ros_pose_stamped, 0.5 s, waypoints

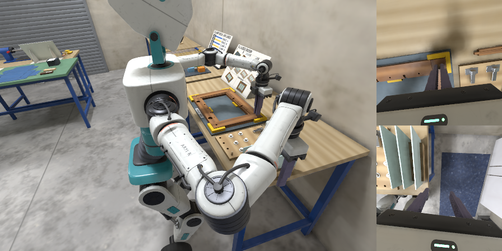R 371 -365 134, 0 0 -100, -1 -100 0, 68. L 569 122 39, 0 0 -100, 10 -99 0, 8. Base. Camera 63 -720 629, 10 81 -58, 98 -18 -7
right_pose: {position: {x: 0.3710, y: -0.3655, z: 0.1344}, orientation: {x: -1.000, y: 0.003, z: -0.001, w: 0.000}}
right_gripper: {position: 0.0677}
left_pose: {position: {x: 0.5695, y: 0.1218, z: 0.0391}, orientation: {x: 0.999, y: 0.051, z: -0.001, w: 0.001}}
left_gripper: {position: 0.0080}
base: {forward: 0.0000, left: 0.0000, turn_left: 0.000}

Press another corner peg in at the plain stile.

right_pose: {position: {x: 0.3705, y: -0.3657, z: 0.1340}, orientation: {x: -1.000, y: 0.003, z: -0.002, w: -0.001}}
left_pose: {position: {x: 0.5695, y: 0.1218, z: 0.0251}, orientation: {x: 0.999, y: 0.054, z: 0.002, w: -0.002}}
left_gripper: {position: 0.0000}
